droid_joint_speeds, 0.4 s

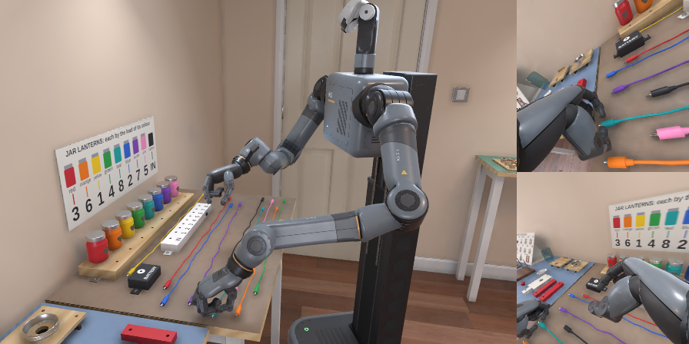R joints 25 17 -56 106 -8 -57 101, 541 130 196, 19 68 -70, 98 -20 7, 13, tips 24 26 124, 25 67 124, 6 44 75, -13 40 67. L joints 5 47 -22 91 31 -44 25, 568 394 11, 1 0 -100, -100 -1 -1, 6, tips 17 -30 107, 25 -62 109, 6 -44 75, -13 -40 66. Torso joints 732. Base. Camera 597 1139 617, -17 -93 -31, -98 17 1

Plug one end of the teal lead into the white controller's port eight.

[0.00, 0.00, 0.00, 0.00, 0.00, 0.00, 0.00, 0.87, 0.000, 0.000, 0.000, 0.000, 0.000, 0.000, 0.000, 0.000, 0.000, 0.000, 0.000, 0.000, 0.00, -0.01, -0.01, -0.03, 0.00, 0.02, -0.01, 0.93, 0.000, 0.000, 0.000, 0.000, 0.000, 0.000, 0.000, 0.000, 0.000, 0.000, 0.000, 0.000, 0.000, 0.000, 0.000, 0.000]
